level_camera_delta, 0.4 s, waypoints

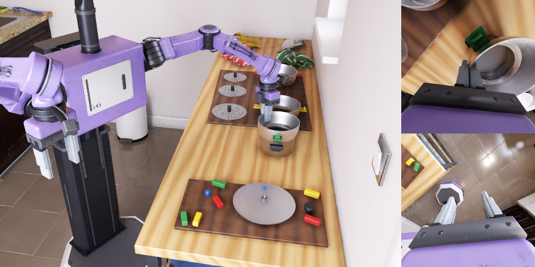R -305 513 713, 0 100 0, -59 0 -81, 60. L 263 769 1385, 3 100 -5, 49 -6 -87, 7. Base. Camera 871, 0 52 85, 100 0 0

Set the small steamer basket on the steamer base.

R500500500 L499500500500500500518
